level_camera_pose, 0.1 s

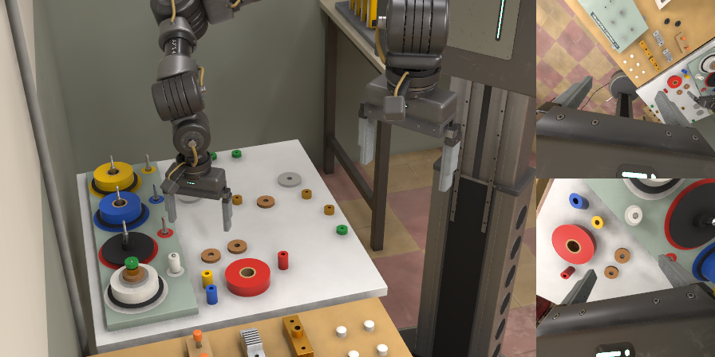R -164 935 1288, 0 100 1, -96 0 28, 108. L 173 573 903, 0 100 0, -80 0 60, 110. Base. Camera 1041, -1 54 84, 100 3 0
R459734572500600501404500528108 L543643476500600500420500560110 B500500500

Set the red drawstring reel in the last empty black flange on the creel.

R470738564500600500404500528108
